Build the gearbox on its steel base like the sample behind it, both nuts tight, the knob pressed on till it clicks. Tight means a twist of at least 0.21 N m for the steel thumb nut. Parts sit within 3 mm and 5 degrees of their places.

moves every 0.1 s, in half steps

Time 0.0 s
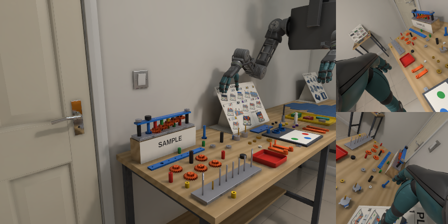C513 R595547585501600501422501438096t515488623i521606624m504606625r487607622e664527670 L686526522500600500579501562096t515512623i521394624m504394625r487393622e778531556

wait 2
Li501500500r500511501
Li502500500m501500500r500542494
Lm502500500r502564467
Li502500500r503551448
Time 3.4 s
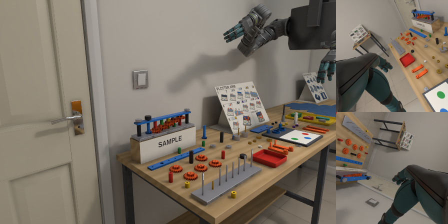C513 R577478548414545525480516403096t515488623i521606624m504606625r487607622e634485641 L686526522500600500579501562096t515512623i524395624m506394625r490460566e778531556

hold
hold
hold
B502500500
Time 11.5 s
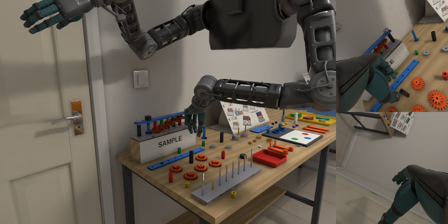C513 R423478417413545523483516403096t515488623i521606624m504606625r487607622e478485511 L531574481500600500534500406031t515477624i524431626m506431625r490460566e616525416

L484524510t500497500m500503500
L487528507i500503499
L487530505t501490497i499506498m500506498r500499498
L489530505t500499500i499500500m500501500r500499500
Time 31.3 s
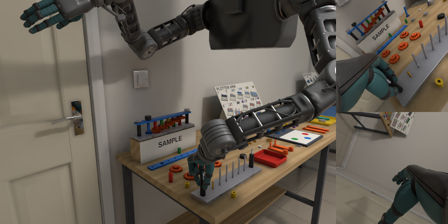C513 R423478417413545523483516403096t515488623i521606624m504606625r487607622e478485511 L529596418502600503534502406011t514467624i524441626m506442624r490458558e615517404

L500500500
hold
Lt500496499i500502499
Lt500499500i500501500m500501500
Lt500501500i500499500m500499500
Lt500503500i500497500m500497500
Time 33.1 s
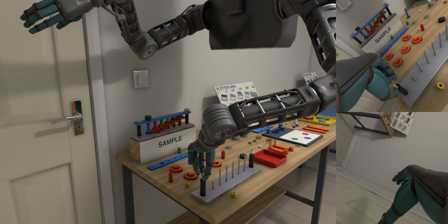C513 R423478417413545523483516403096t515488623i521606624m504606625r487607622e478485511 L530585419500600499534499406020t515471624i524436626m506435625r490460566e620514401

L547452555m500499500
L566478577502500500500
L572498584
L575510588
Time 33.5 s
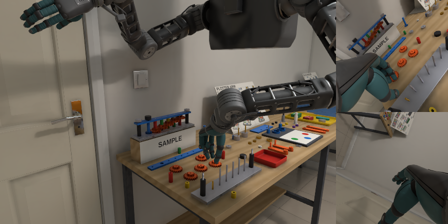C513 R423478417413545523483516403096t515488623i521606624m504606625r487607622e478485511 L542579433500600499534499406023t515472624i524434626m506434625r490460566e633512400

L575512590
L575512590
L575512590
L575512588
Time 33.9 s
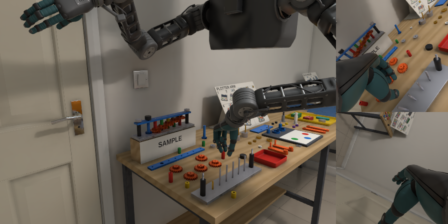C513 R423478417413545523483516403096t515488623i521606624m504606625r487607622e478485511 L557582451500600500534500406023t515472624i524434626m506434625r490460566e645511404

L575512590
L575510590
L575510588
L577512587
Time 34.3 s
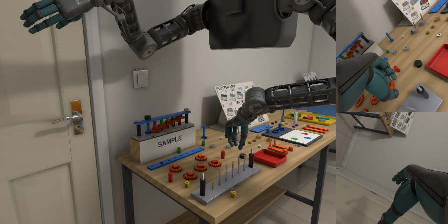C513 R423478417413545523483516403096t515488623i521606624m504606625r487607622e478485511 L573584470500600500534500406023t515472624i524434626m506434625r490460566e655510409

L577512589
L576512592
L575510590
L575510590
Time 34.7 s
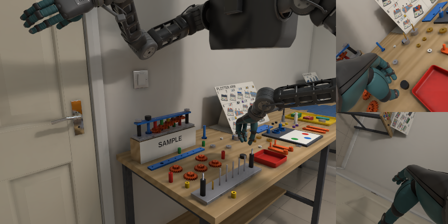C513 R423478417413545523483516403096t515488623i521606624m504606625r487607622e478485511 L589587489500600500534500406023t515472624i524434626m506434625r490460566e664510416

L577512589
L577512589
L577512587
L573516586
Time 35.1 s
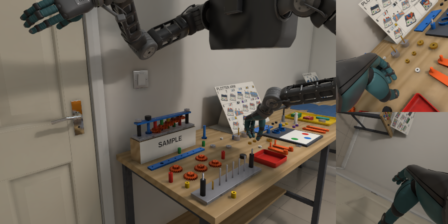C513 R423478417413545523483516403096t515488623i521606624m504606625r487607622e478485511 L605589507500600500534500406023t515472624i524434626m506434625r490460566e672510427

L569526579
L553538562
L535548539
L517546519
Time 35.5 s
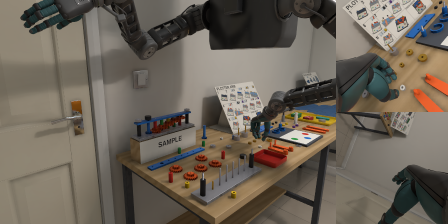C513 R423478417413545523483516403096t515488623i521606624m504606625r487607622e478485511 L616597520500600500534500406023t515472624i524434626m506434625r490460566e676510437

L506536507
L500520500
hold
hold
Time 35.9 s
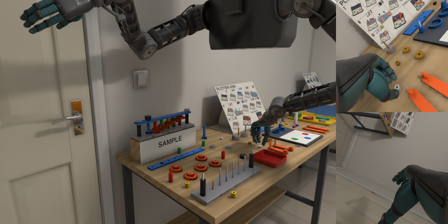C513 R423478417413545523483516403096t515488623i521606624m504606625r487607622e478485511 L616602521500600500534500406023t515472624i524434626m506434625r490460566e674512438

hold
L498510498
L498518498
L498520500
L500516500
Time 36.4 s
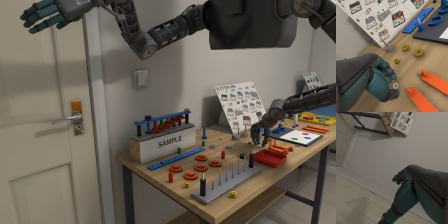C513 R423478417413545523483516403096t515488623i521606624m504606625r487607622e478485511 L616604521500600500534500406023t515472624i524434626m506434625r490460566e673513438

L500514500
L500510500
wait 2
L500502500
L500504500
hold
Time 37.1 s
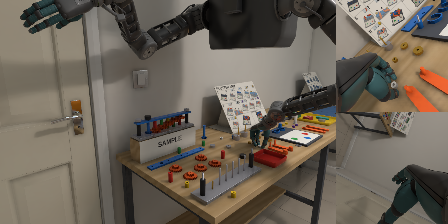C513 R423478417413545523483516403096t515488623i521606624m504606625r487607622e478485511 L616606521500600500534500406023t515473624i524435626m506434625r490460566e672514439

hold
Lt501495500i500506500m500505500
L500502500
Lt500495500i500506500m500505500
Lt500496500i500505499m500505500
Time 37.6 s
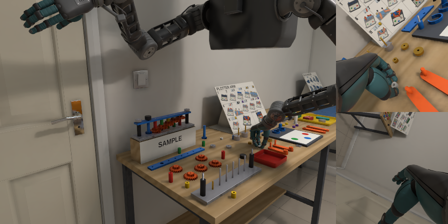C513 R423478417413545523483516403096t515488623i521606624m504606625r487607622e478485511 L616606522500600500534500406013t515468624i524440626m506439625r490460566e672514439

L500502498t500496500
Lt500499500m500501500
Lt500495499i499504499m500502499r500500499
L500498500t500494498i499505499m500502498r500500497
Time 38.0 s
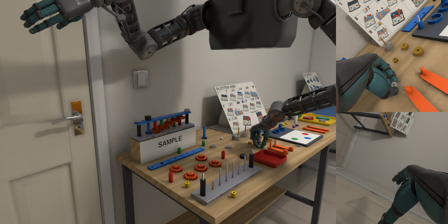C513 R423478417413545523483516403096t515488623i521606624m504606625r487607622e478485511 L616606521500600500534500406009t515466624i524442625m506442625r490460565e672514439

L500488498t500493498i499506499m500503499
L498476498t501493498m500503499r500500497
L492462490r500500497
L483452477e510484481
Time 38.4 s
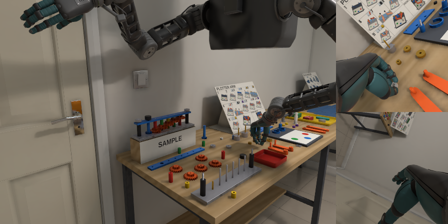C513 R423478417413545523483516403096t515488623i521606624m504606625r487607622e478485511 L615600520500600500534500406008t515466624i524443626m506442625r490460561e674512437

L465452454r500500497e501488467
L449460438e488494454
L437472420e475500442
L433480412r500499499e468500440
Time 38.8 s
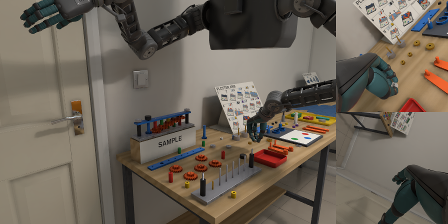C513 R423478417413544523483516403096t515488623i521606624m504606625r487607622e477485511 L604593506500600500534500406008t515466624i524443626m506442625r490460559e672510428

L430484409e464498440
L429484409
L431484411t502493498r500499499
L431486411
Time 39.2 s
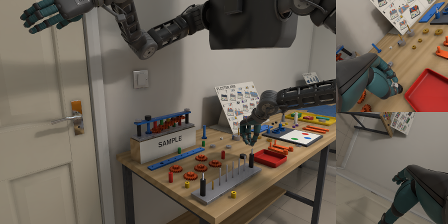C513 R423478417413544523483516403096t515488623i521606624m504606625r487607622e478485511 L590589487500600500534500406008t515466624i524443626m506442625r490458558e664510416

L431486411
L430486409
L430484409
L431484411
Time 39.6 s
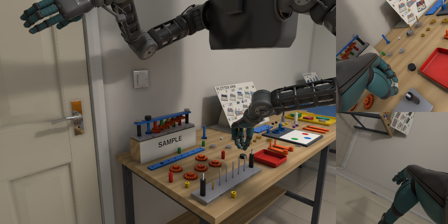C513 R423478417413544523483516403096t515488623i521606624m504606625r487607622e478485511 L576586469500600500534500406008t515466624i524443626m506443625r490458557e656508407

L431484411
L430486409e464500477
L431486413
L437488418
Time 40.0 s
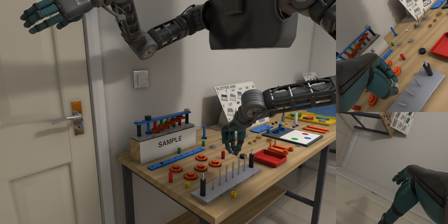C513 R423478417413544523483516403096t515488623i521606624m504606625r487607622e478485511 L562583450500600500534500406008t515466624i524443626m506443625r490458557e649508401

L445496428
L456506440
L471516463
L485520479
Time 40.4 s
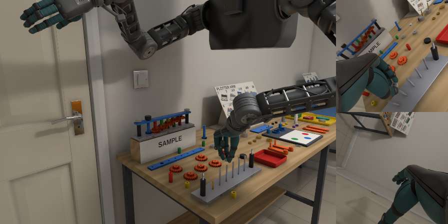C513 R423478417413544523483516403096t515488623i521606624m504606625r487607622e478485511 L554584439500600500534500406008t515466624i524443626m506443625r490458557e642509399

L494516491
L498506498
hold
hold
hold
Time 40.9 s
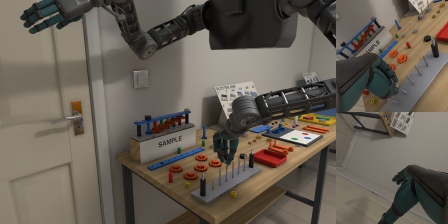C513 R423478417413545523483516403096t515488623i521606624m504606625r487607622e478485511 L553585439500600500534500406008t515466624i524443626m506443625r490458557e641510400

hold
L503502497
L505504497
L503506497
hold
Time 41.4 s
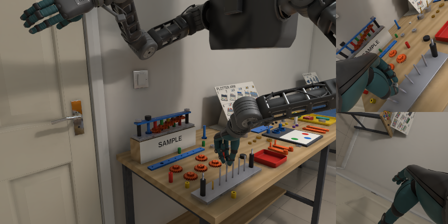C513 R423478417413545523483516403096t515488623i521606624m504606625r487607622e478485511 L554586438500600500534500406008t515466624i524443626m506443625r490458557e642509400

L500506500
L500510500
L500512502
L500510500
